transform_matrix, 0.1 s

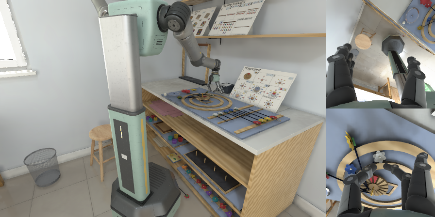R 688 -268 869, 0 3 -100, -6 -100 -3, 14, tips 0 -18 144, 23 89 140, 0 14 145, -23 90 139. L 410 331 1315, 0 0 -100, 0 -100 0, 126, tips 0 76 145, 23 -74 147, 0 -74 147, -23 -74 147. Base. Camera -782 -694 1308, 77 50 -38, 54 -84 -2
right matrix: 0.998 -0.059 -0.004 0.688 -0.059 -0.998 0.031 -0.268 -0.006 -0.031 -1.000 0.869; gripper: 0.014; thumb: 0.000 -0.018 0.144; index: 0.023 0.089 0.140; middle: 0.000 0.014 0.145; ring: -0.023 0.090 0.139
left matrix: 1.000 0.001 -0.002 0.410 0.001 -1.000 0.000 0.331 -0.002 0.000 -1.000 1.315; gripper: 0.126; thumb: 0.000 0.076 0.145; index: 0.023 -0.074 0.147; middle: 0.000 -0.074 0.147; ring: -0.023 -0.074 0.147
base: 0.000 0.000 0.000

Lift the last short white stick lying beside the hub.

right matrix: 1.000 -0.026 -0.005 0.685 -0.026 -0.999 0.024 -0.272 -0.006 -0.024 -1.000 0.875; thumb: 0.000 -0.016 0.145; index: 0.023 0.103 0.129; middle: 0.000 0.014 0.147; ring: -0.023 0.103 0.129
left matrix: 1.000 0.001 -0.003 0.410 0.001 -1.000 0.001 0.330 -0.003 -0.001 -1.000 1.315
